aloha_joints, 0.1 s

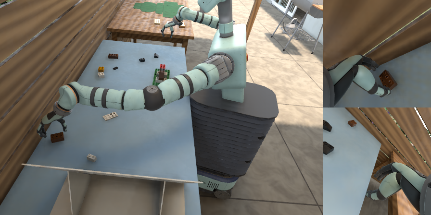R joints 7 80 20 110 94 -78 40, 511 -461 833, 0 0 -100, 100 3 0, 42, tips 13 12 105, 18 66 106, 4 67 105. L joints 71 72 -46 48 80 -67 56, 673 599 786, -1 0 -100, -77 -64 1, 61, tips 12 -2 104, 18 -77 105, 3 -76 106. Torso joints 111. Base. Camera 143 1051 1448, 17 -74 -65, -95 -29 9
[1.239, 1.253, -0.807, 0.836, 1.395, -1.171, 0.974, 0.76, 0.012, -0.002, 0.104, 0.018, -0.077, 0.105, 0.003, -0.076, 0.106, 0.127, 1.403, 0.353, 1.913, 1.645, -1.353, 0.699, 0.52, 0.013, 0.012, 0.105, 0.018, 0.066, 0.106, 0.004, 0.067, 0.105, 0.111, 0.000, 0.000, 0.000]

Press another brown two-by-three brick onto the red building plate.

[1.231, 1.253, -0.808, 0.841, 1.391, -1.163, 0.978, 0.76, 0.012, -0.002, 0.104, 0.018, -0.077, 0.105, 0.003, -0.076, 0.106, 0.127, 1.403, 0.352, 1.913, 1.644, -1.353, 0.699, 0.53, 0.013, 0.011, 0.104, 0.018, 0.066, 0.106, 0.004, 0.067, 0.105, 0.111, 0.000, 0.000, 0.000]
